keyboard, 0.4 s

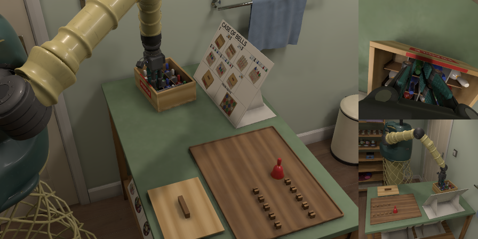R -145 1039 1562, 0 100 0, -46 0 89, 20. Base. Camera 1125, -2 62 78, 100 4 0

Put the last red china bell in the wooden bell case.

> d12 r56 s12
